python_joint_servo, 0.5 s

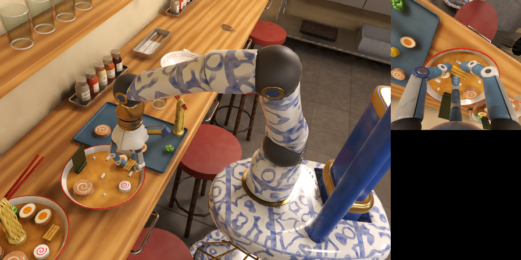R joints -55 26 -61 112 27 57 -91, 464 38 995, 1 -1 -100, 30 95 0, 20, tips 0 -18 146, 17 9 146, -15 8 146. Torso joints 534. Base. Camera 324 642 1721, -3 -72 -69, -99 -7 11
arm.servo_j([-0.965, 0.453, -1.069, 1.949, 0.465, 1.002, -1.583])
arm.gripper.move(0.020)
arm.move_thumb(0.000, -0.018, 0.146)
arm.move_index(0.017, 0.009, 0.146)
arm.move_middle(-0.015, 0.008, 0.146)
torso.move(0.534)
base.move(0.000, 0.000, 0.000)

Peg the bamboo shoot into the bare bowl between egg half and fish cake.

arm.servo_j([-0.949, 0.465, -1.048, 1.958, 0.480, 0.988, -1.598])
arm.gripper.move(0.005)
arm.move_thumb(0.000, -0.012, 0.143)
arm.move_index(0.005, 0.004, 0.141)
arm.move_middle(-0.004, 0.003, 0.141)
